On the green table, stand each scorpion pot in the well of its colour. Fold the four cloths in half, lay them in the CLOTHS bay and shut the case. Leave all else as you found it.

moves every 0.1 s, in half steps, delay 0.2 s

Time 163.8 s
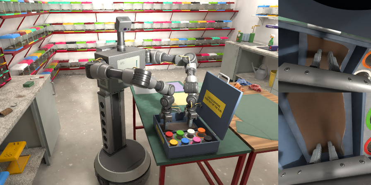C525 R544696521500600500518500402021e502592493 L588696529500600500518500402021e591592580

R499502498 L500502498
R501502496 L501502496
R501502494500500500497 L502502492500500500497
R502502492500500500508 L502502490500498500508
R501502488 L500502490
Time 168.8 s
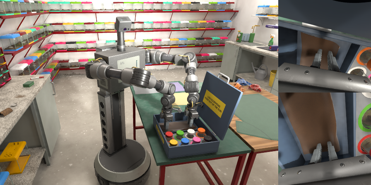C525 R545694518500600500519500402019e500591492 L588694526500600500518500402019e589590578

R502500492 L502500492
R501500486 L502500484
R503500480 L503500480
R503500478 L503500480
R503500478 L503500478
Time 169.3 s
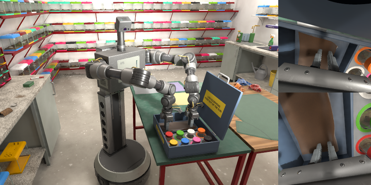C525 R545694516500600500519500402019e500591491 L589694524500600500518500402019e588591576

R503500478 L503500478
R503500478 L505502479
R505500479 L505500481
R504496483 L502496482
R502488484 L502486484
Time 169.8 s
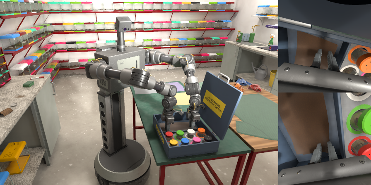C525 R546694510500600500519500402019e499591489 L590694518500600500518500402019e584593572

R500472490 L502472490
R500456498500500500509e496464499 L501458496498500500509
R499440504e494450501 L499442504
R498430510500500500517 L496430509500500500514
R497422512 L495422513
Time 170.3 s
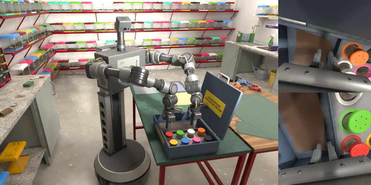C525 R547686508500600500519500402020e497585488 L590686516500600499518499402028e583587572

R495420511500500500509 L495420511500500500506
R495426511 L495426511
R496434509 L496434509500500500503
R498452508 L498450508
R497468503 L499468506502500500500
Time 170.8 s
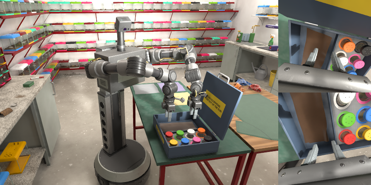C525 R546667511500600500519500402043e494572488 L589667519500600499518499402046e585574577

R500484502 L500484502
R500494500500500500503e501488506
Re502492507
hold
hold
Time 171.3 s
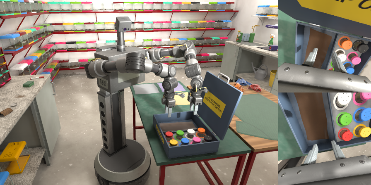C525 R546663512500600500519500402046e493568489 L589663520500600500518500402046e585571578

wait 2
R500500500
L498500501
R495500503500496500500 L492500508500496500500
R489500503500492500500 L486498515500492500500
R481498504500486500500 L477498527500486500500
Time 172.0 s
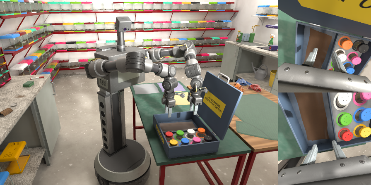C525 R545663512500600500519500402046e493568489 L588663520500600500519500402046e585571578

R474496506500480500500 L466498537500480500500
R467496510500474500500 L455498551500474500500
R460496513500470500500 L449496560500470500500
R456496512500468500500 L443496564500468500500
R456496512500466500500 L444496563500466500500
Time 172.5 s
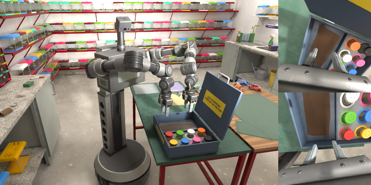C525 R539662514500600500537500407046e490566486 L579663530501600500537500407046e590569586

R463498510502470500500 L450496556500470502500
R469498509501476502500 L458498545500476502500
R478498507500482502500 L471500534501482502500
R485498504500488500500 L480500522502488500500
L489500512
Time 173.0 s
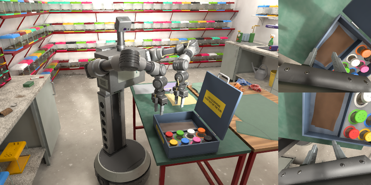C525 R530662516500600500558500418046e486563483 L568662543500600499557499418046e595569593

R496500499 L495500505500498500500
hold
hold
hold
B500500502
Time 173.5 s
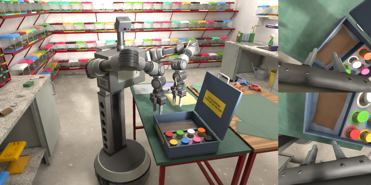C525 R529662516500600500560500420046e485563483 L567662545500600500560500420046e595569594

B500500508
B500500517
B500500528
R503500503 B500500537
L503500503 B500500546
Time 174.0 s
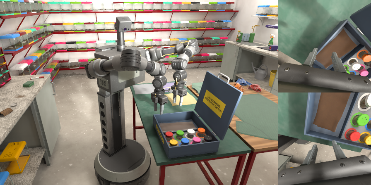C525 R532662519500600500563500422046e491563484 L569662549500600500563500422046e595569600

R501500502 L501498502 B500500554
B500500561
R499498504500498500500 B500500566
R500498502 L500500502 B500500572
B500500578
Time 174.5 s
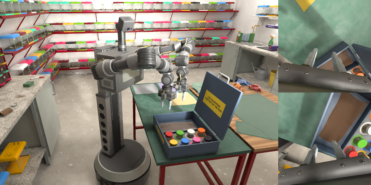C525 R548662537500600500578500437046e514563494 L578662573500600500577500437046e593569628

B500500581
R500500502 L500500502 B500500583
B500500584
B500500585
B500500583
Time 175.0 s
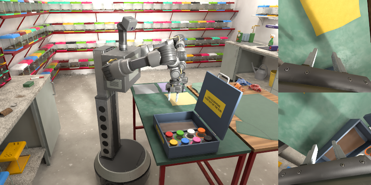C525 R563662567500600500593500463046e544563515 L581662610500600500592500462046e580569667

B500500582
B500500579
B500500575
B500500568
B500500562
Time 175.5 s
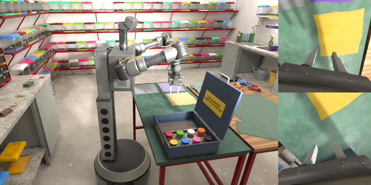C525 R569662599500600500600500491046e565563544 L574662646500600500600500490046e556569700

B500500556
B500500548
R500500498 B500500539
L500500498 B500500530
R501500496 B500500521
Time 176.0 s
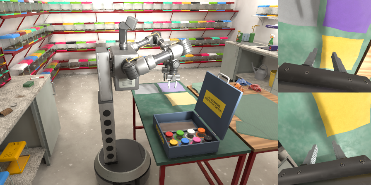C525 R568662621500600500599500510046e574563567 L563662668500600500600500509046e536569718

B500500511
R501500496500502500500 L501498496
hold
hold
L500500500
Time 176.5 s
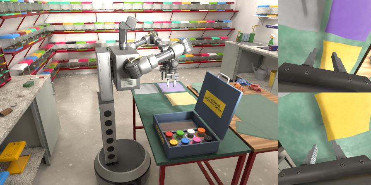C525 R568662625500600500599500513046e576563571 L561662672500600500599500513046e531569720

hold
hold
R508506500 L506506499
R519514498 L517512498
R533524498500498500500 L530524497500498500500
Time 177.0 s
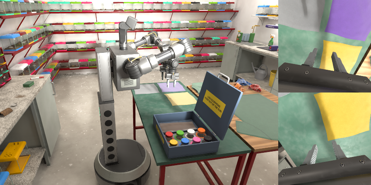C525 R568662625500600500599500514046e576564571 L561662672500600500599500513046e531570720

R546532497 L542534496
R561544496500498500500 L557544495500496500500
R573554497500496500500 L567552494
R581560495 L574558493500496500500
R583562495500496498500 L576562494500496500500
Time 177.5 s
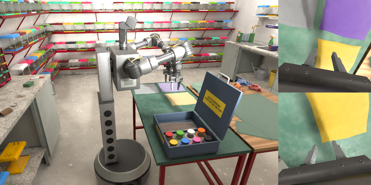C525 R580671624499600500599501515046e579571571 L573671671500600500599500516046e537577714

R577562496500496498500e507548514 L573562495500496498500
R571564497500496498500e504548519 L567564494500496498500
R554564497e502550517 L553564494
R537562499500498498500e507564506 L536564496
R518558500 L521558499
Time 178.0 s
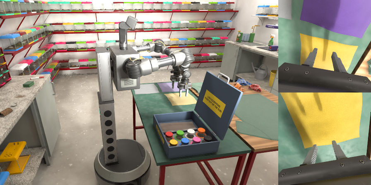C525 R599687623499600500598501518046e580584574 L589687669499600500598501519046e545590701

R508552500 L510552500
R502542499 L502542500
R502526500 L500528500
R500514500 L500514498
hold
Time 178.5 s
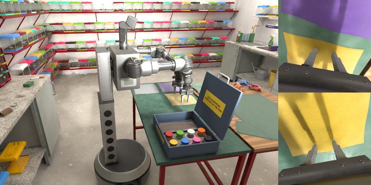C525 R601699623500600500598500519046e581595576 L592699670500600500598500519046e546598697

hold
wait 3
R500500500 L500500500
R500502500 L500502500
R500504500 L500504500
R498506500 L500506500
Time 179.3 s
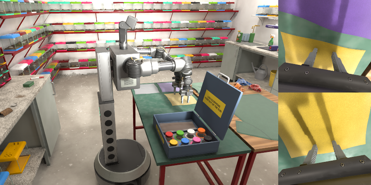C525 R601700623500600500598500519046e581596576 L592700669500600500598500519046e546599696

R498506500 L500506500
R498508500500500500497 L500508500
R500508500500500500490
R500508500500500500490 L500506500
R502506500500500500505
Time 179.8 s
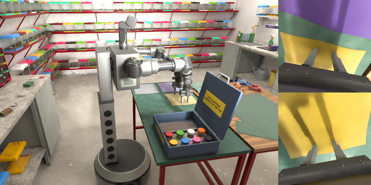C525 R601700623500600500598500519046e581596576 L592700669500600500598500519046e546600696

hold
L500506500500500500493
R498508500500500500494
hold
R498506500
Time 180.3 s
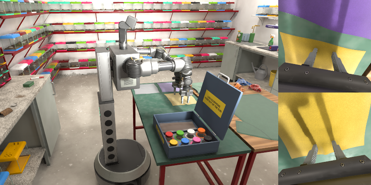C525 R601700623500600500598500519045e581596576 L592700669500600500598500519042e546600696

hold
hold
R502506500500500500493 L502506500500500500493
hold
R502508500500500500493 L500506500500500500493
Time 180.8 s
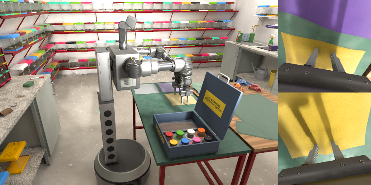C525 R601700623500600500598500519035e581596576 L592700669500600500598500519034e546600696

hold
R502508500500500500493 L501506502500500500494
R502506500
R502506500500500500493 L501508502500498500493
hold
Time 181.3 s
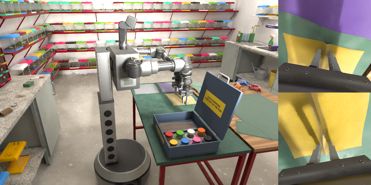C525 R601700623500600500598500519023e580596576 L592700669500600500598500519023e546600696

R500508500500500500493 L502506500500500500493
hold
R500508498502500500496 L502506500500500500496
hold
R502506499
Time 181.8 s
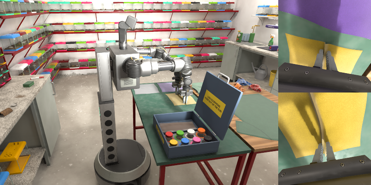C525 R601700623500600500598500519006e581596576 L592700669500600500598500519006e546600696

hold
R502508500
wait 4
L500508500
hold
hold
L502506500500500502495
hold
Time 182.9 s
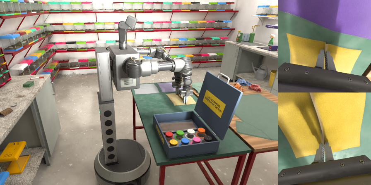C525 R601700623500600500598500519006e581597576 L592700669500600501598499519006e546600696

hold
L500508502
R500506498
R500506498500500500495 L500506502
R502508499
L500506502500500500500
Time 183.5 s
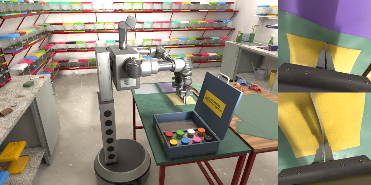C525 R601700623500600500598500519005e581596575 L592700669500600500598500519002e546600696

L500508502
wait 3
L500506502
hold
hold
L500508502
hold
hold
R502500500 L500500500
R502492500 L500492500
R502482500 L500482500
R500472500 L500472500
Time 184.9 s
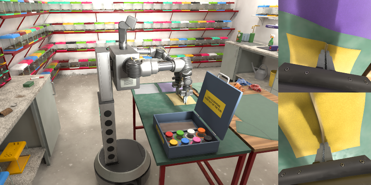C525 R601700623500600500598500519002e581596575 L592700669500600500598500519002e546599696

R498466500 L498466500
R498462500 L500462500
R500456500 L500456500
R500448500 L500448500
R498442500 L500440500
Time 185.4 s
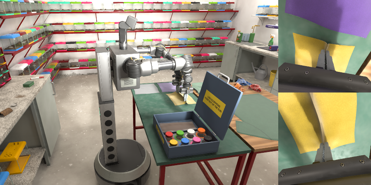C525 R601692623500600500598500519002e581590574 L592693669500600500598500519002e546593698

R500438502 L498438500
R498436501 L498436500
R496438501 L496438501500502500500
R485440503498502500500e491452494 L487438503500504500500
R470444503498506501500e489452493 L474440504500508500500
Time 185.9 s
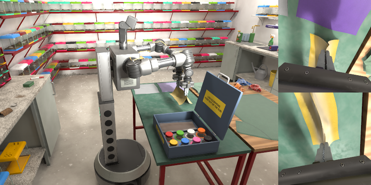C525 R601677624500600501598500519002e581580571 L592678669500600500598500519002e544583700

R449450506500508502500 L459446507500512500500
R437458507500512500500 L451454509500514502500
R428464507500514500500 L449462508500514502500
R428466507500514502500 L451468509500514502500
R426468507500514502500 L453468509500514502500
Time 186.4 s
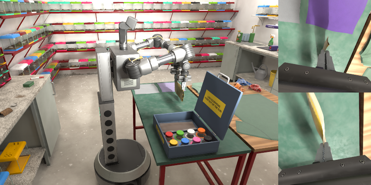C525 R591665625501600500599499512002e579570569 L584664671500600500599500511002e539573708

R426468509500514502500 L453470509500514502500
R426468509500514500500 L451470509500512500500
R426468507500514500500e487472513 L451470509500512500500
R431470506500512502500e487474513 L455470508500512502500e473462520
R439472506500512502500 L461474507500512502500e474456512
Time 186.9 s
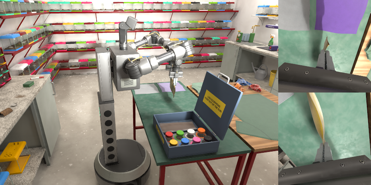C525 R572657627501600500600499500002e577565570 L572656673500600500600500499002e532566717

R450478504500510502500 L468478505500510500500e477464509
R460482505500508500500e487476513 L474482504500508500500
R470488503e485474513 L481488504
R479490503500504500500e486474509 L487492503500504502500
L492496500
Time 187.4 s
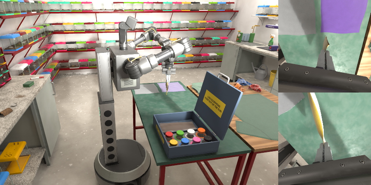C525 R559651628501600500600499491002e573559573 L563651674500600500600500490002e527559720

hold
R500500498500500502500
hold
hold
hold
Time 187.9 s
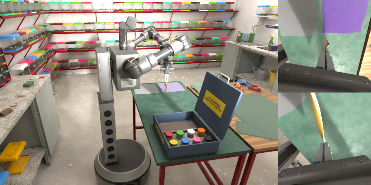C525 R557650628500600500599500490002e573557573 L562650674499600500599501489002e527558720

hold
hold
hold
B500500495
B500500486
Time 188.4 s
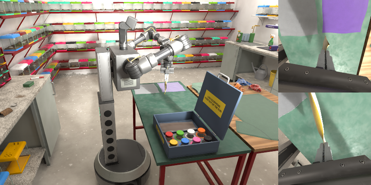C525 R557650628500600500599500490002e573557573 L562650674499600500599501489002e527558720

B500500475
B500500466
R501500496 B500500457
L501500496 B500500449
R500500498 B500500442
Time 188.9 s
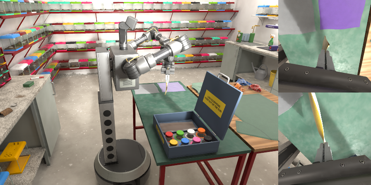C525 R559650620500600499598500482002e569557562 L567650666499600500598501481002e537558713

B500500436
L500498498 B500500429
B500500423
B500500420
R499498498 B500500417
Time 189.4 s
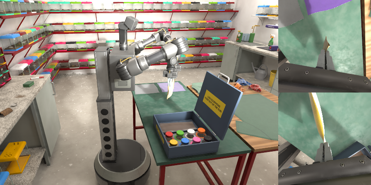C525 R560650596500600500592500460002e556557536 L579650639499600500591501460002e561558690

B500500415
B500500416
R498500500 B500500416
B500500419
L500500500 B500500421
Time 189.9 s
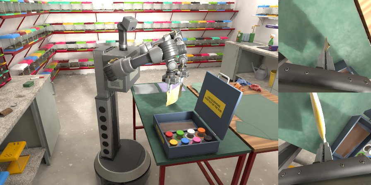C525 R553650565499600500576500434002e531557509 L584650600499600500575501434002e582558654

B500500425
B500500431
B500500437
B500500443
R501500502 B500500450
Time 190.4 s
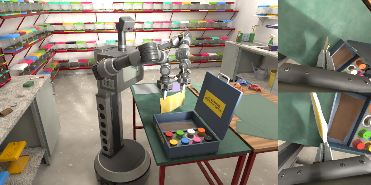C525 R539650540500600500555500416002e504557492 L578650566499600501554501416002e591558619

L501500502 B500500459
B500500468
L501500504 B500500478
B500500488
R501498502 L501498504
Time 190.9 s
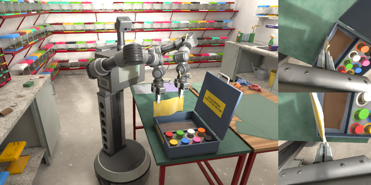C525 R528650528500600500541500409002e488557487 L571650547500600501541501409002e592558600

hold
R501500502
hold
hold
hold
